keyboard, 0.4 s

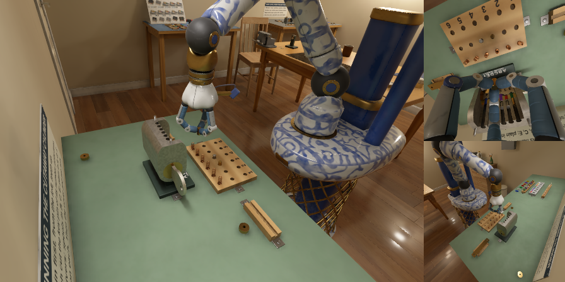R -10 367 562, 1 100 1, -34 1 -94, 6, tips 0 -11 131, 10 6 131, -10 5 132. Base. Camera 514, 4 58 82, 100 -7 0

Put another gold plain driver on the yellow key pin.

> a66 r36 s11 q3 x6
